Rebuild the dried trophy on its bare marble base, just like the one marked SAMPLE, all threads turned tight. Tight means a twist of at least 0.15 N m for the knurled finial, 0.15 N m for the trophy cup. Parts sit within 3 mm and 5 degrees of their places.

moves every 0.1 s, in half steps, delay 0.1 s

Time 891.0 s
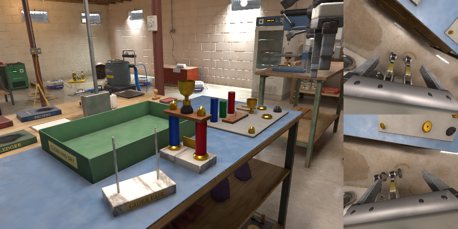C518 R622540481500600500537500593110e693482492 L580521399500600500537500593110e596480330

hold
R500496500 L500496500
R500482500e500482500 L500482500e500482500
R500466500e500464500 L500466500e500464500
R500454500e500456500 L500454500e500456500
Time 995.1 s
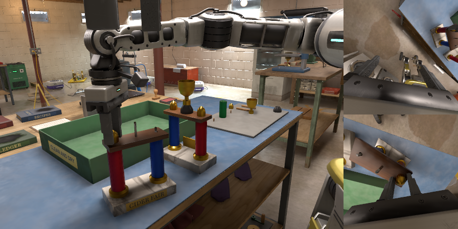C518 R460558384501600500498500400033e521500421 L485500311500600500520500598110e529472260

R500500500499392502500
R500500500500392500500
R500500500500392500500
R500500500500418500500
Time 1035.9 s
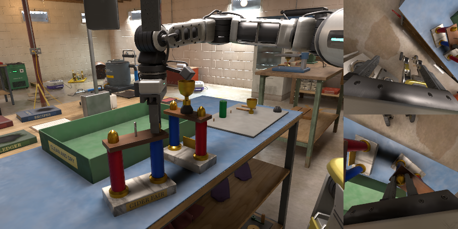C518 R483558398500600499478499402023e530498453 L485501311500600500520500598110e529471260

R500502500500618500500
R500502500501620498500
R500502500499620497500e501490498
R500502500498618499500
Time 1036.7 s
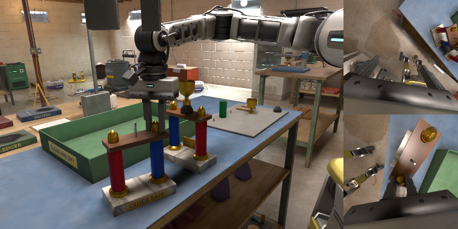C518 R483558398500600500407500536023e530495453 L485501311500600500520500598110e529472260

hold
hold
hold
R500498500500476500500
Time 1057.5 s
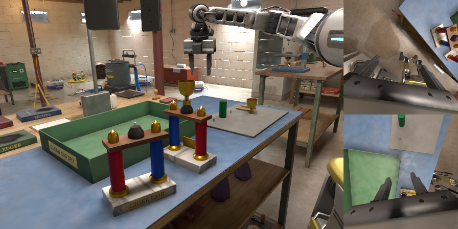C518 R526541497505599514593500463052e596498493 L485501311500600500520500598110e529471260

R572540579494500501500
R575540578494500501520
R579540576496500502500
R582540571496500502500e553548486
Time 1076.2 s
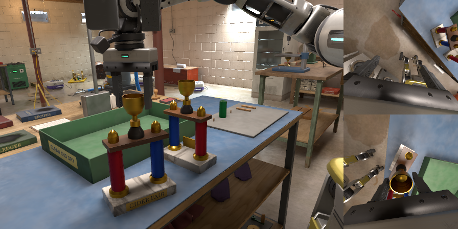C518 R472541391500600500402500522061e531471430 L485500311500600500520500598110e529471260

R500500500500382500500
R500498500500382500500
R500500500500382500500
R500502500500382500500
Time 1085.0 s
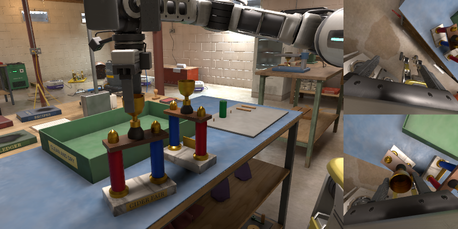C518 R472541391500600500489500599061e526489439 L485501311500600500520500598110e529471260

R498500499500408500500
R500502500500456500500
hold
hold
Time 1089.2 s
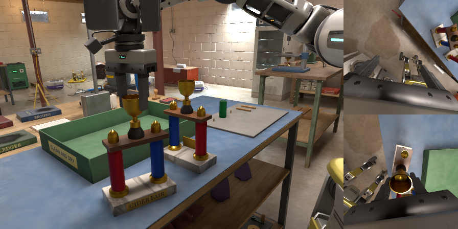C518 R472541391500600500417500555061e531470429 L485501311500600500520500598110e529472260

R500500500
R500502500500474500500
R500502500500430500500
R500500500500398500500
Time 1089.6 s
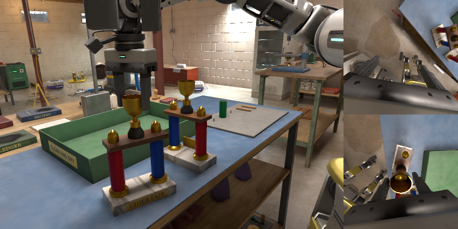C518 R472541391500600500409500542061e531471430 L485500311500600500520500598110e529472260

R500500500500388500500
R500500500501388498500
R500500500502388501500e497510508
R500500500500388500500
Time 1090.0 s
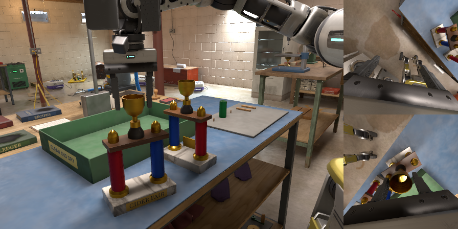C518 R472541391500600500408500460061e529475433 L485501311500600500520500598110e529472260

R502498501500386500500
R502500501500386500500
R500502500500388500500
R500500500500388500500
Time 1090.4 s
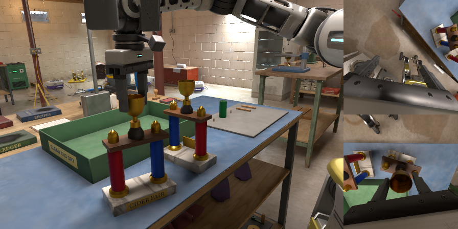C518 R472541391500600500470500405061e528478435 L485500311500600500520500598110e529472260

R500500500500388500500
R500500500500386500500
R500502500500386500500e498508503
R499500502500414500500
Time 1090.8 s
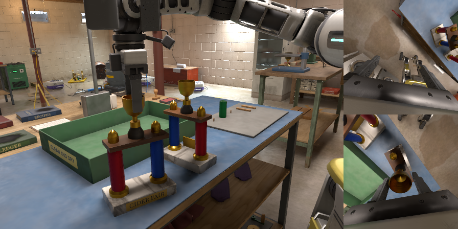C518 R472541391500600500553500415061e528482437 L485500311500600500520500598110e529472260

R500500500500458500500
R500500500
hold
hold
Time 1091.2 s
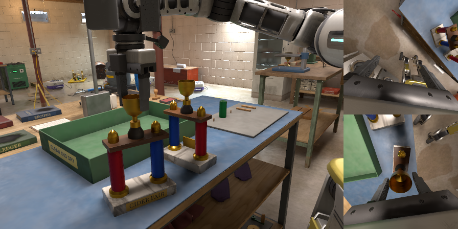C518 R472541391500600500575500434061e528482437 L485500311500600500520500598110e529472260

R500500500500502500488
hold
hold
hold
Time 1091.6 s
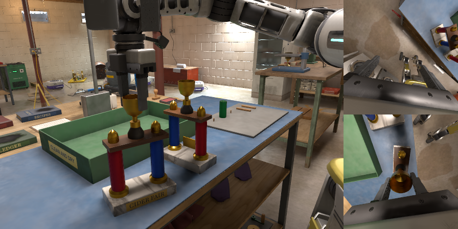C518 R472541392500600500575500433051e528482437 L485501311500600500520500598110e529472260

R500500500500524500500
R501500498500568500500
R501500498500598500500
R501500498500608500500
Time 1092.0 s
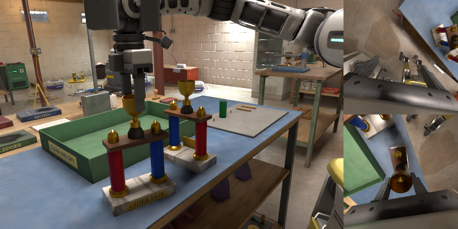C518 R472541392500600500548500412051e528481437 L485500311500600500520500598110e529472260

R501500498500610500500
R500500500500610500500
R500500500500610500500
R500500500500610500500e505478486
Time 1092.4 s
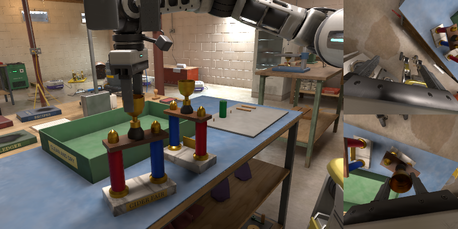C518 R472541391500600500468500405051e528479435 L485501311500600500520500598110e529472260

R500500500500610500500
R498500499500610500500
R498500499500610500500
R498500499500608500500
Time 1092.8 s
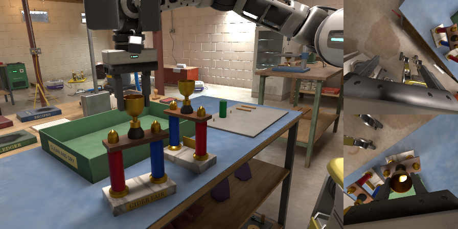C518 R472542391500600500408500460051e529475433 L485500311500600500520500598110e529471260

R500500500500584500500
R500500500500542500500
hold
hold
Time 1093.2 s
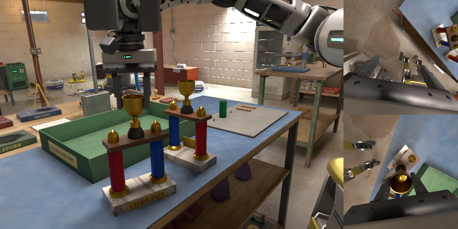C518 R472542391500600500400500508052e530472431 L485501311500600500520500598110e529472260

R499500502500528500500
R499500502500556500500
R498500499500568500500
R498500499502564501500
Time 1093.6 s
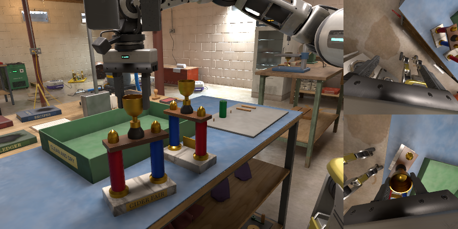C518 R472542391500600500406500534051e530472430 L485500311500600500520500598110e529471260

R500498500500540500500
hold
R500498500500504500500
hold
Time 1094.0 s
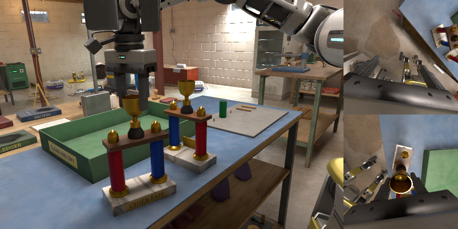C518 R472542391500600500416500555051e531470429 L485501311500600500520500598110e529472260

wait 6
R500498500500500500494
hold
hold
hold
R500498500500506500500
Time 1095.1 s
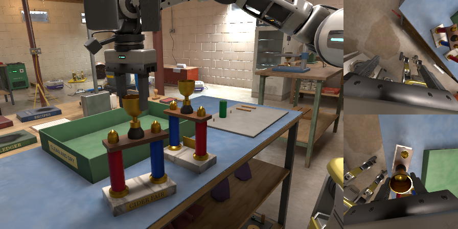C518 R472542391500600501416500555051e531470429 L485501311500600500520500598110e529471260

R500498500500514500500
R500498500500520500500
R500498500500524500500
R500498500500520500500
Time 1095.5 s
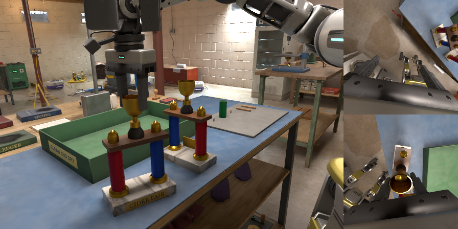C518 R471542391500600501423500564051e531470428 L485501311500600500520500598110e529471260

hold
hold
R500498500500504500513
hold
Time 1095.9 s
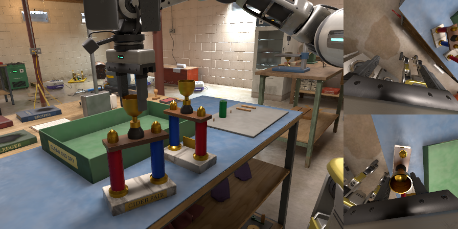C518 R471542391500600500426500567060e531470428 L485501311500600500520500598110e529471260

hold
hold
R500500500
hold
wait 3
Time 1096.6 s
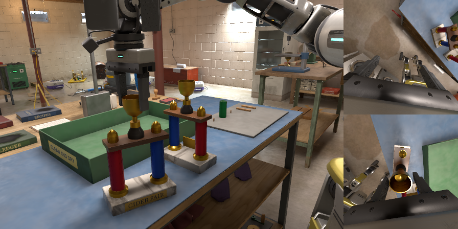C518 R471541391500600500426500568064e531470428 L485501311500600500520500598110e529472260

R500502500
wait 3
R500474500500484500500
R503446499500466500500
R511428498500454500500
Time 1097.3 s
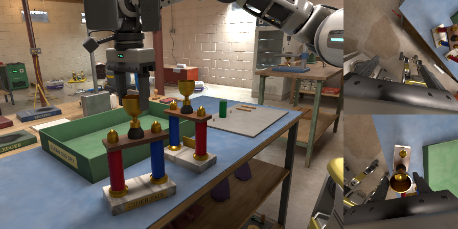C518 R471538391500600501421500561064e532468428 L485501311500600500520500598110e529471260

R525428495500446500500
R552454487500446500500
R581486481500450500500
R595498478500452500500
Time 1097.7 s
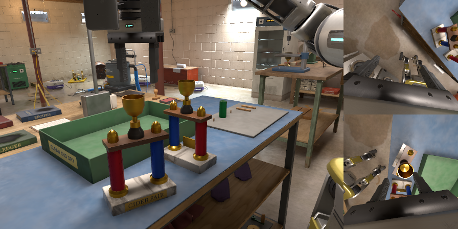C518 R480526389500600500403500526064e538461434 L485501311500600500520500598110e529472260

R594500477500456500500e537466528
R576500482501464498500
R555500487501474498500
R529502493498486499500
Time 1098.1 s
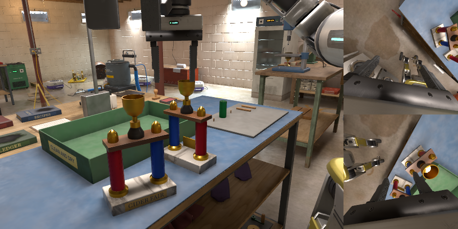C518 R497526385499600501400499498064e544456438 L485500311500600500520500598110e529471260

hold
hold
hold
hold
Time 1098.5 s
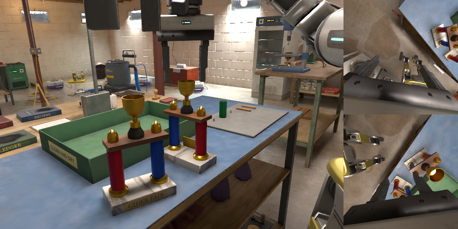C518 R501526384500600500400500492064e545455440 L485501311500600500520500598110e529471260

hold
hold
hold
hold
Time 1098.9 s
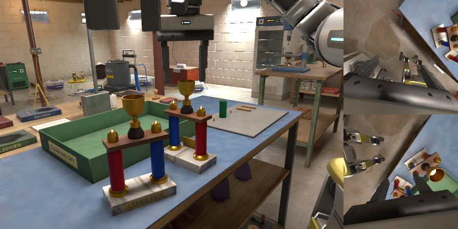C518 R501526384500600500400500492064e545455440 L485501311500600500520500598110e529471260

hold
hold
hold
hold
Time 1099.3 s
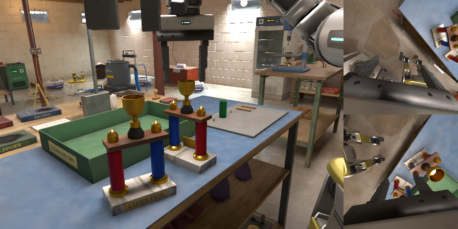C518 R501526384500600500400500492064e545455440 L485500311500600500520500598110e529471260

done
